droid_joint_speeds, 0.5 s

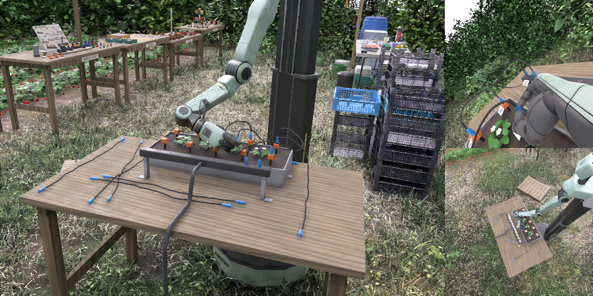R joints -7 19 51 60 -104 -42, 384 241 921, -86 28 -42, 33 94 -5, 0, tips 20 43 128, 25 66 131, 8 54 76, -14 52 67. Torso joints 819. Base. Camera 1276 1452 1507, -51 -77 -38, -84 54 3

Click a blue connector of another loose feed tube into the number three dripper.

[-0.08, 0.04, -0.18, -0.03, 0.00, -0.04, 1.00, 0.000, 0.000, 0.000, 0.000, 0.000, 0.000, 0.000, 0.000, 0.000, 0.000, 0.000, 0.000, 0.000, 0.000, 0.000, 0.000]
